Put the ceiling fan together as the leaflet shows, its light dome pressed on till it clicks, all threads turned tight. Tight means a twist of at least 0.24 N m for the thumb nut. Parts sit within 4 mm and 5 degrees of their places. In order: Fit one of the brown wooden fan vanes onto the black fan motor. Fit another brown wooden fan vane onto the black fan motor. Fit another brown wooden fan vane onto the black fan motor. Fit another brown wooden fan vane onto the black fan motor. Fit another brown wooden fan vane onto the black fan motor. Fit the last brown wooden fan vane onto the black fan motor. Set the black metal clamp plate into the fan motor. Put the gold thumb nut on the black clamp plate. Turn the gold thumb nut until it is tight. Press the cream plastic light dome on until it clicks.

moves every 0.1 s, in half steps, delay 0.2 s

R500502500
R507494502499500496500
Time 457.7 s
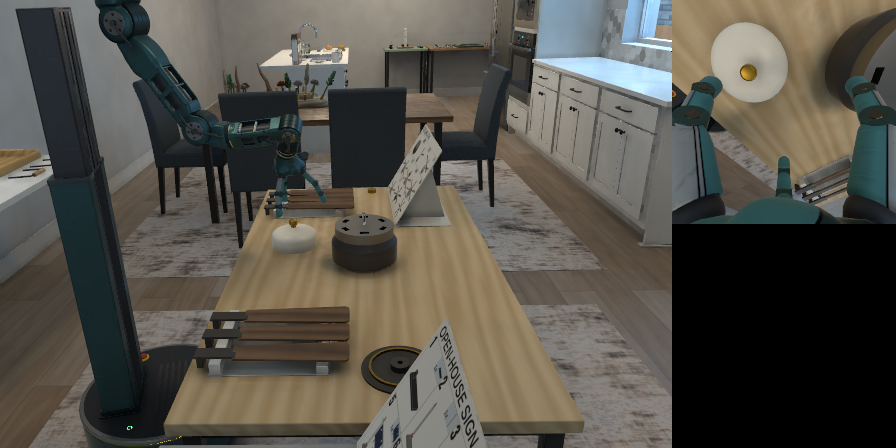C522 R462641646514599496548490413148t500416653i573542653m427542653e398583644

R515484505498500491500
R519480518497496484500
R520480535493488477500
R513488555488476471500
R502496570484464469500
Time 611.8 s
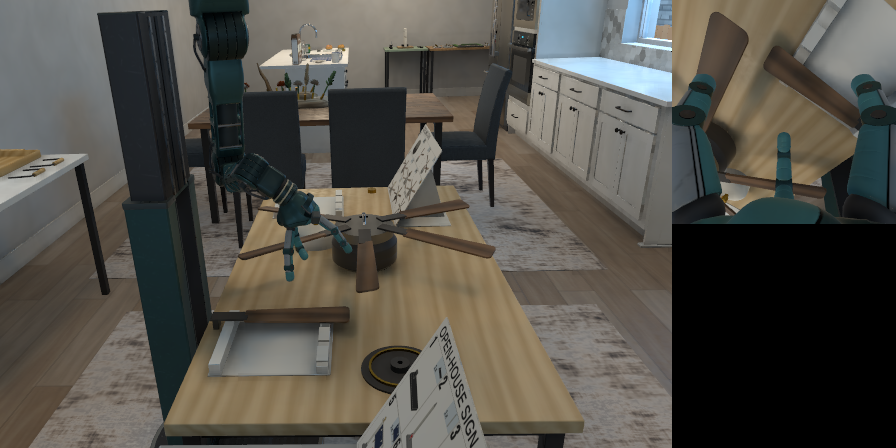C522 R477641543517598501402517502124t500410650i577545651m472516653e424602604

R443558459533546529500
R450554464529540527500
R461552473524530521500
R471550482516522515500
R482538489509514511500
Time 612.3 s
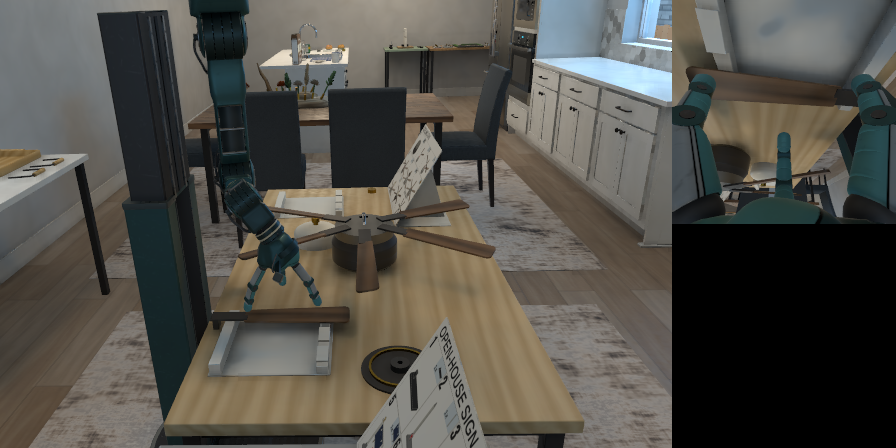C522 R461656533498596528411485543124t500410650i577545651m472516653e431604590

R492524494504506505500
hold
hold
R500502500
hold
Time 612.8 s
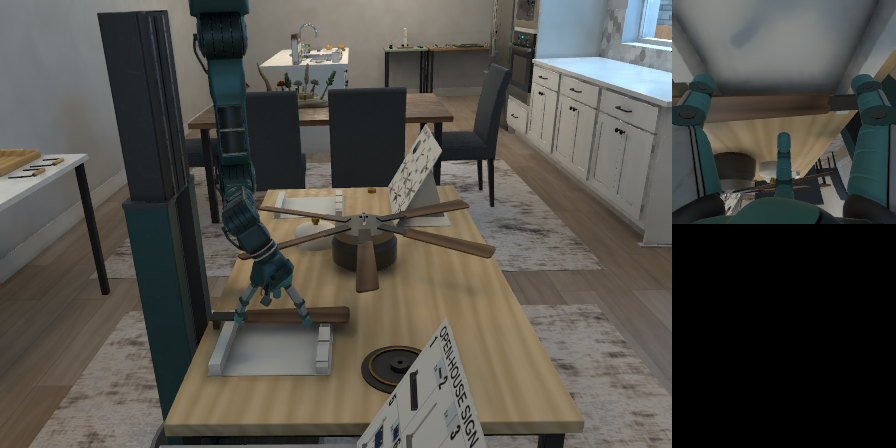C522 R458663531495593535416477549124t500410650i577545651m472516653e433604584

Rt500506501i497498501
Rt500513502i495497501
Ri495497501
Ri495497501
Ri494497500
Ri495497500
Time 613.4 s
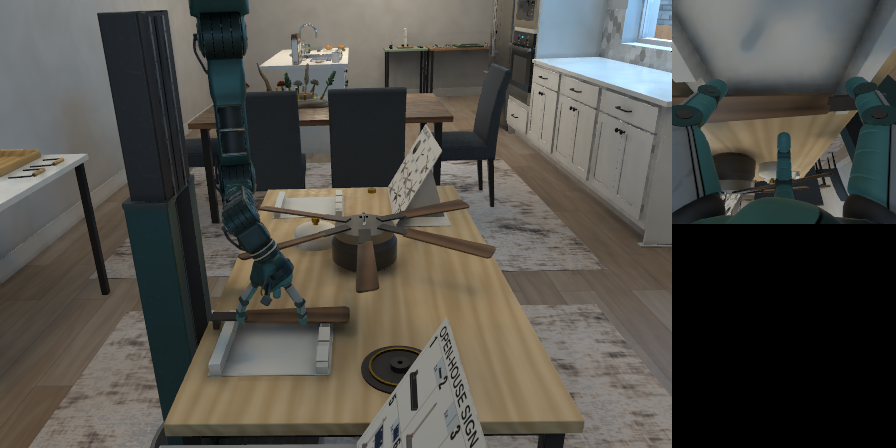C522 R458663531495594535416477549112t500422652i572541652m472516653e433604584

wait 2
Rt500499500
hold
Rt500499500
Rt500499500
hold
R500504500
R500512506
R498522513
R497530518498502501500
R498536523
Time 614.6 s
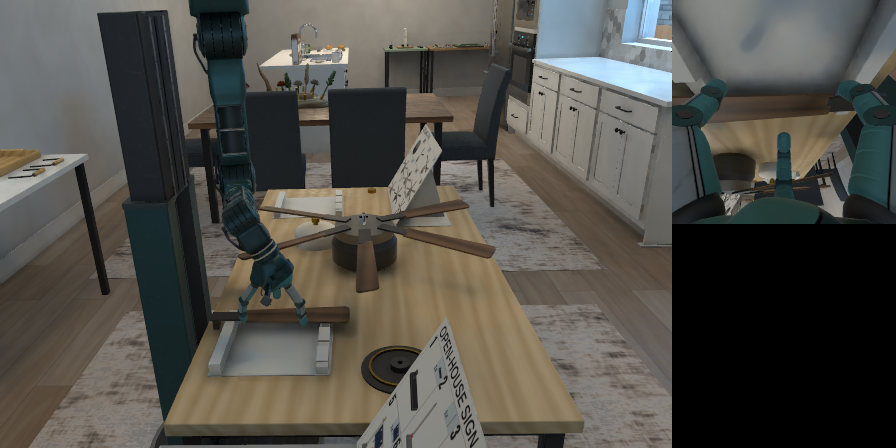C522 R458663531495594535416477549108t500421652i566538652m472516653e433604584

R498534523
R498530523
R500522516
R501514510
R500506503
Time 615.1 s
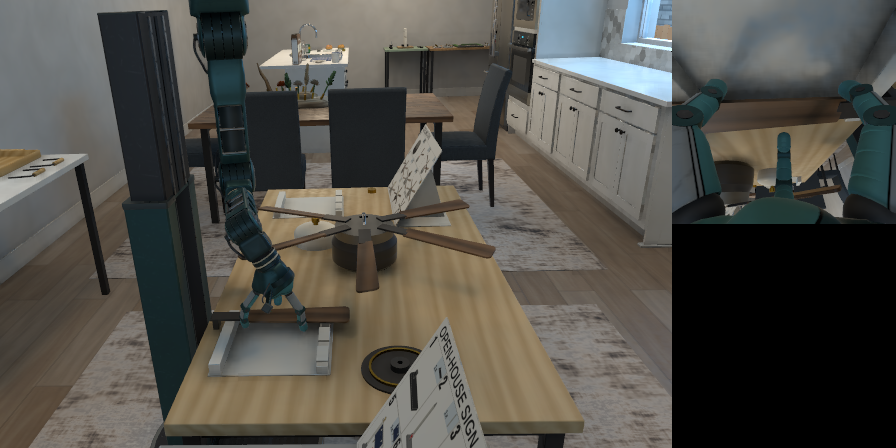C522 R457671537495594534416477550108t500421652i566538652m472516653e431604589

hold
hold
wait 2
Rm510494500
Rm509495501
Rm509495501
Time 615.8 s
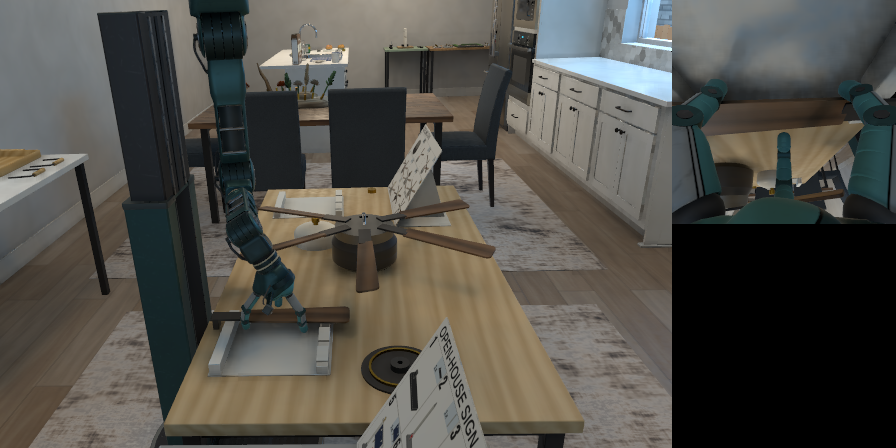C522 R457672538495594534416477550108t500421652i566538652m472516653e431604590

Rm511494499
Rm512493497
Rt500499500m513492496
Rt500495500i500500501m514492495
Rt500494500
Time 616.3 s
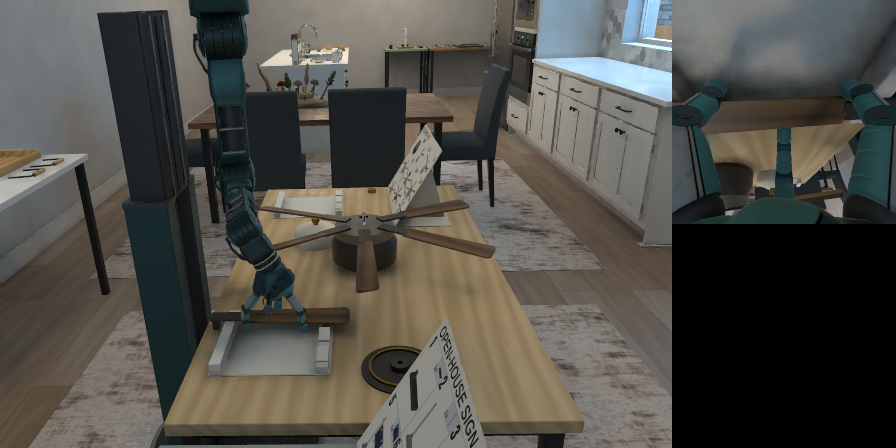C522 R457672538495594534416477550100t500420652i567538652m484509654e431604590

Rt500494499i499499502
Rt500495499i498499502
Rt500499499i496498502
Rt500504500i495497501
R500502500
R500490500
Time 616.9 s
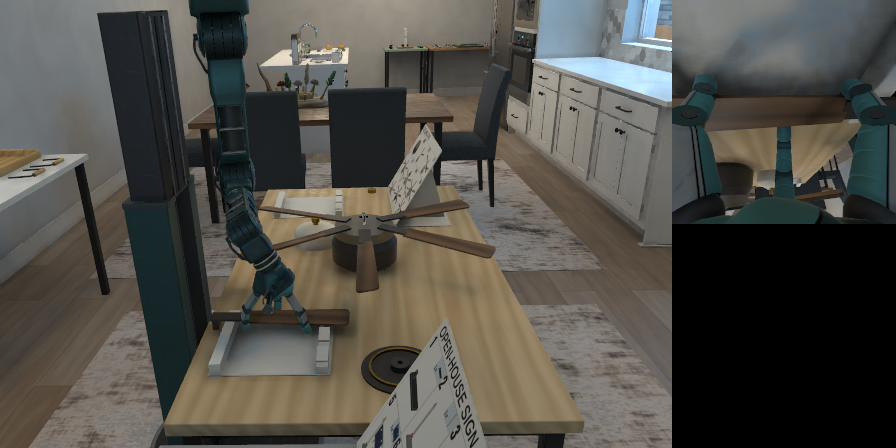C522 R457672538495594534416477550106t500411651i568539653m486508655e431604590

R498472501
R497446505496496495500
R495424512491492492500
R496410522481484485500
R502408530473474478500
